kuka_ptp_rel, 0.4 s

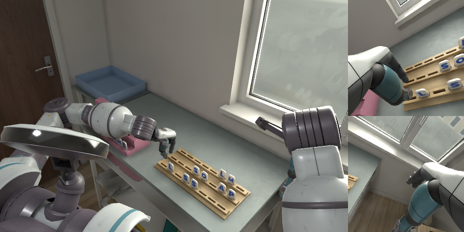R joints 110 107 -20 119 95 -108 43, 379 -579 1247, 1 0 -100, 87 -50 1, 119, tips 21 -14 152, 30 130 154, 6 130 155. L joints 128 29 -82 124 53 -92 83, 663 -70 946, 10 -2 -100, -98 15 -10, 7, tips 21 -39 153, 24 -78 155, 9 -54 93. Torso joints 280. Camera -183 -473 1738, 77 34 -53, 41 -91 1

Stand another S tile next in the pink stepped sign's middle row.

R: PTP_REL {A1 -0.12, A2 -0.11, A3 0.31, A4 0.01, A5 0.01, A6 -0.18, A7 0.08}
L: PTP_REL {A1 -0.75, A2 -10.52, A3 -2.42, A4 -2.96, A5 -2.50, A6 -3.59, A7 6.66}
L: GRIP(6.9)
